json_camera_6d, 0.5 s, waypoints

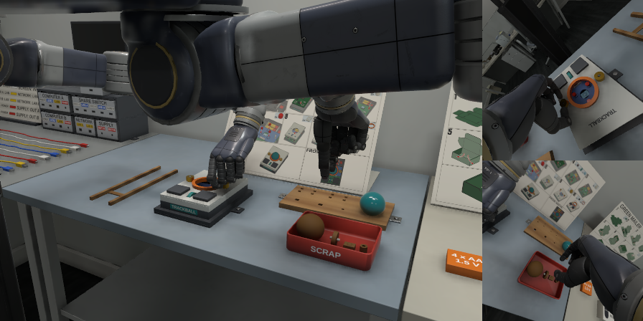R 152 12 684, -1 95 32, 48 -28 83, 12, tips 15 28 124, 15 66 126, 6 44 74, -10 40 66, -21 39 59. L -33 59 869, 0 95 32, 56 -26 78, 11, tips 18 -29 106, 17 -66 108, 7 -45 69, -10 -40 62, -22 -40 55. Base. Camera 382, 0 -95 -32
{"right": {"position": [0.152, 0.012, 0.684], "rotation": [-0.879, -0.160, 0.450, 0.478, -0.277, 0.834], "gripper": 0.012, "thumb": [0.015, 0.028, 0.124], "index": [0.015, 0.066, 0.126], "middle": [0.006, 0.044, 0.074], "ring": [-0.010, 0.040, 0.066], "little": [-0.021, 0.039, 0.059]}, "left": {"position": [-0.033, 0.059, 0.869], "rotation": [-0.826, -0.183, 0.532, 0.563, -0.265, 0.783], "gripper": 0.011, "thumb": [0.018, -0.029, 0.106], "index": [0.017, -0.066, 0.108], "middle": [0.007, -0.045, 0.069], "ring": [-0.010, -0.040, 0.062], "little": [-0.022, -0.040, 0.055]}, "base": [0.000, 0.000, 0.000]}

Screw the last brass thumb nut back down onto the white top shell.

{"right": {"position": [0.152, 0.012, 0.684], "rotation": [-0.879, -0.159, 0.450, 0.478, -0.276, 0.834], "gripper": 0.012, "thumb": [0.015, 0.027, 0.124], "index": [0.015, 0.066, 0.126], "middle": [0.006, 0.043, 0.074], "ring": [-0.010, 0.040, 0.066], "little": [-0.021, 0.039, 0.059]}, "left": {"position": [-0.032, 0.055, 0.872], "rotation": [-0.889, 0.145, -0.434, -0.458, -0.282, 0.843], "gripper": 0.011, "thumb": [0.018, -0.029, 0.106], "index": [0.017, -0.066, 0.108], "middle": [0.007, -0.044, 0.074], "ring": [-0.010, -0.040, 0.065], "little": [-0.021, -0.038, 0.058]}, "base": [0.000, 0.000, 0.000]}
